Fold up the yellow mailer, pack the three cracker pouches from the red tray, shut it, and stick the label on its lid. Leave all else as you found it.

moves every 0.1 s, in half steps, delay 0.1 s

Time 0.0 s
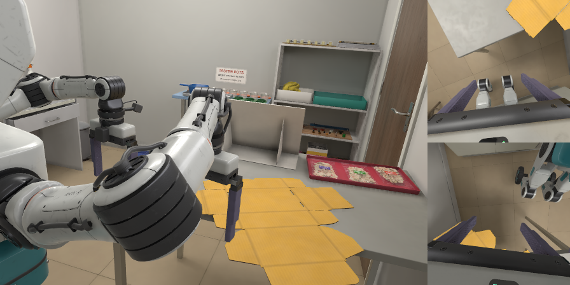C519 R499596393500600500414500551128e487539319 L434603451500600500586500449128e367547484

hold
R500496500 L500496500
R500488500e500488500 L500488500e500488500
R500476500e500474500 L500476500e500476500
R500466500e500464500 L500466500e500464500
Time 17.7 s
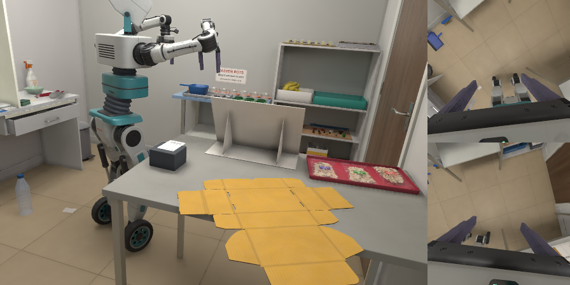C519 R499551731512598513572500431128e494508650 L424548778500600500572500431128e363498817

B544499462
R501502498 B549498458
B553498454
B557497450
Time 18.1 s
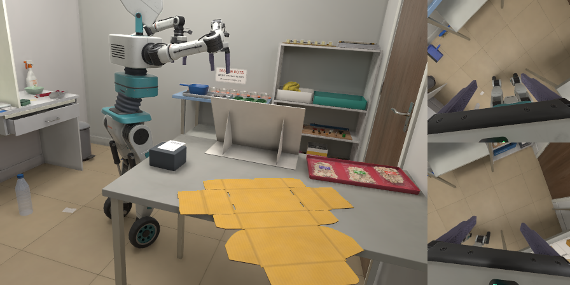C519 R516551728514598511563500423128e502508649 L447548785500600500563500423128e394498831

B561497446
B565496444
B568496442
B570496440
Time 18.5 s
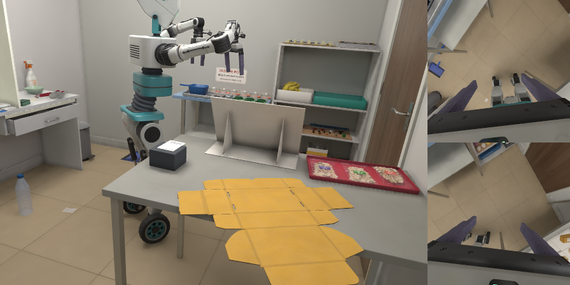C519 R540551721515598509550500413128e513508645 L481548789500600500550500413128e437498843

R501500498 L501500498 B571496438
B571496437
B571496437
B572496438
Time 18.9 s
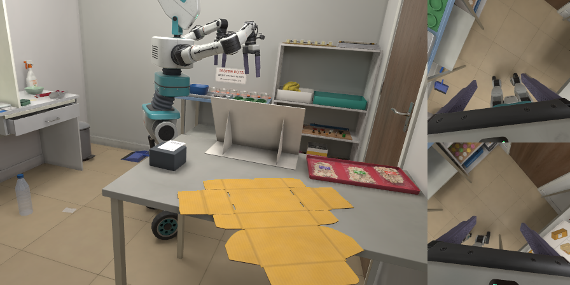C519 R565551709517598506532500405128e524508639 L520548786500600500532500405128e487498847

B571496439
B569496440
B567496442
B564497444
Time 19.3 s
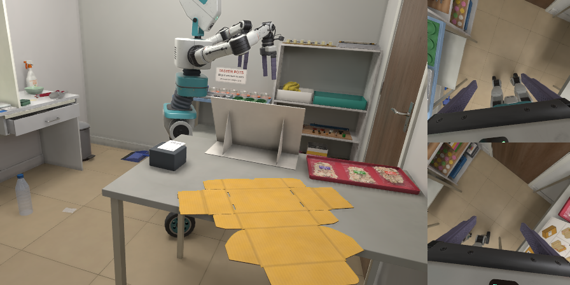C519 R587551692517598503514500401128e534508631 L557548776500600500514500401128e536498843

R500500500 B561497447
B557497450
B553498454
B548498458
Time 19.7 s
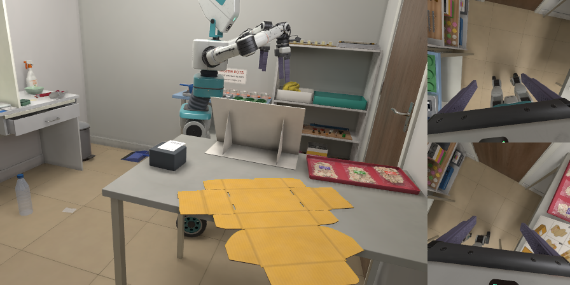C519 R603551675517598500498500400128e540508624 L587548762500600500498500400128e575498832

B543499463
B537499468
B531499473
R499498502 B525499478
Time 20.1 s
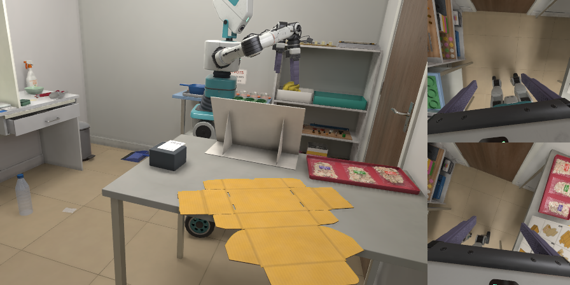C519 R612552662517598498488500401128e544508618 L606548750500600500487500401128e600498822

B519500483
R500500503 L498500503 B513500489
B506500495
B504500495
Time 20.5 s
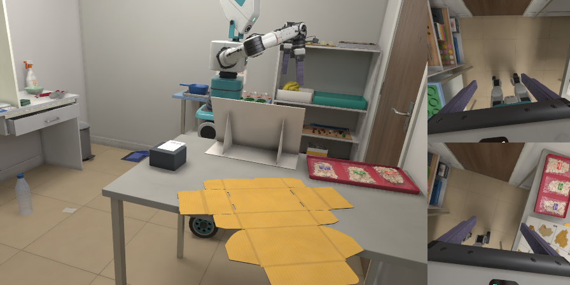C519 R615552656517598497483500401128e546508616 L613548745500600500483500401128e608498818

B511500485
L501500498 B521500471
R504504495 B532499458
B540498447
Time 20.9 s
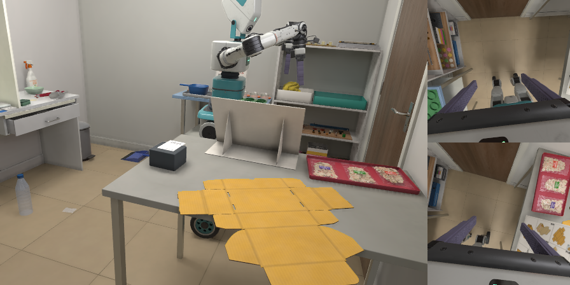C519 R615551649517598496477500403128e543508612 L618548738500600500477500403128e622498809

R500500497 B547497438
L500500497 B551497432
B554497428
B555496426
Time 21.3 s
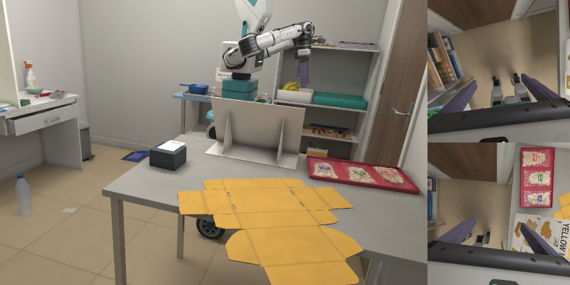C519 R615551626516598493459500409128e536508604 L635548713500600500459500409128e653498780

R498500499 B554496427
B551497432
B546497438
B539498447
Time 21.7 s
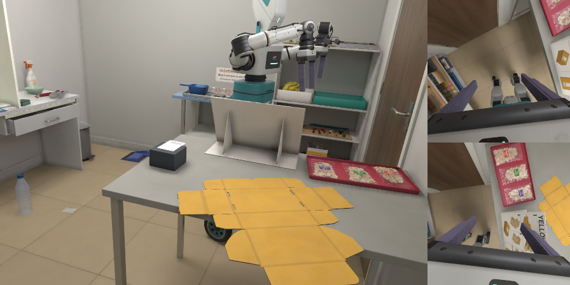C519 R609552603514598490442500419128e529508598 L646548684500600500442500419128e673498752

R499500502 B531499458
B522499470
R500498503 B512499483
R500498503 L500500503 B505500492
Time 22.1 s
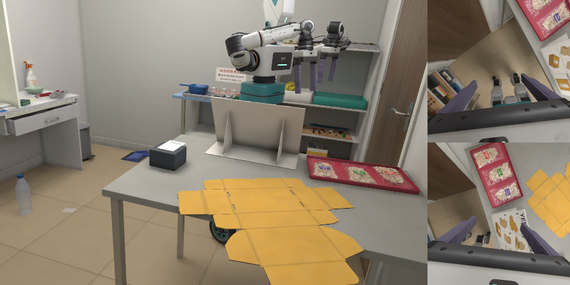C519 R603552588513598488432500427128e523508594 L651548664500600500432500427128e687498728

R500498503 B503500487
B506500472
B511500455
R496502495 L498500496 B514500443
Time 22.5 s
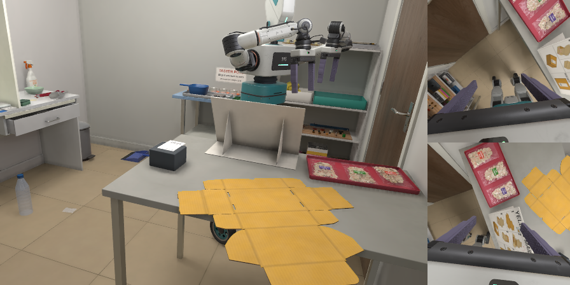C519 R597551585512598487427500432128e515508596 L649548657500600500427500432128e690498715

B516499435
L498500499 B517499432
R499500502 L498500499 B517499432
B515499436
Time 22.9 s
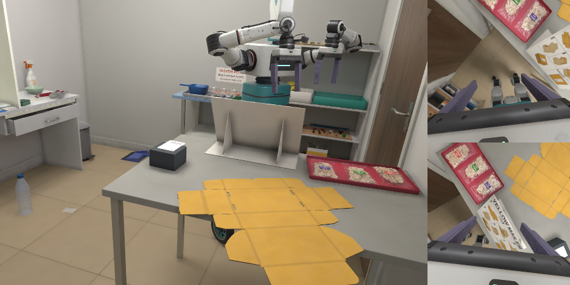C519 R577551578510598485416500445128e500508602 L641548640500600500416500446128e691498693

B513499445
B510500457
B507500472
R503500500 B503500488
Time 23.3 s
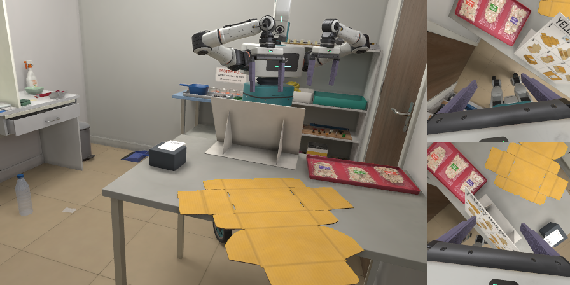C519 R555551574507598484408500461128e484508612 L629548624500600500408500462128e688498666

R504500501 L503500502
hold
hold
R498500499 L498500499
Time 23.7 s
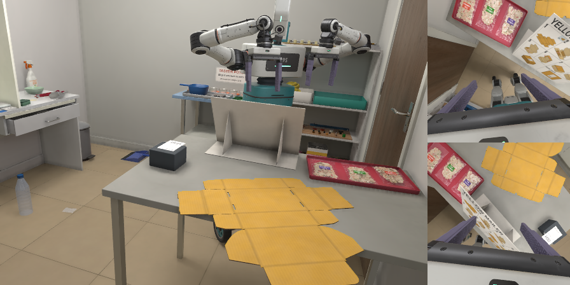C519 R555551574507598484407500462128e484508612 L629548623500600500407500462128e689498666

hold
hold
hold
B501500498
B506500490
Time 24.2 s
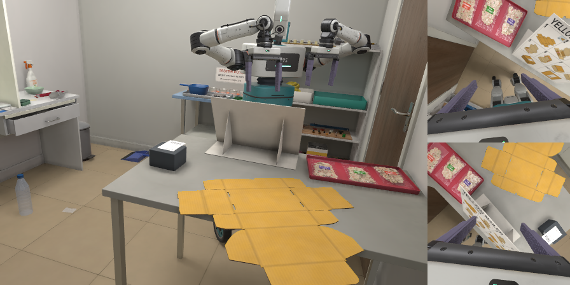C519 R555551574507598484407500462128e484508612 L629548623500600500407500462128e688498666

B514500477
B522499464
R498504496 B528499453
L497500498 B534498443
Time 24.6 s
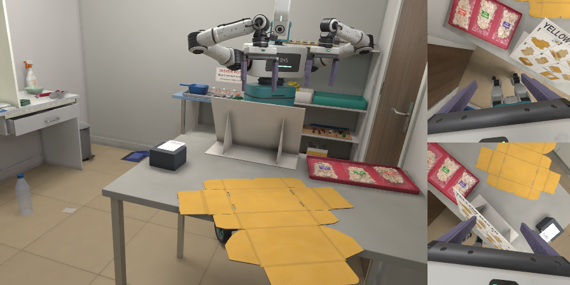C519 R548551571506598483405500468128e480508613 L625548615500600500405500468128e687498654

R497500500 B538498435
B541497430
B544497426
B545497425
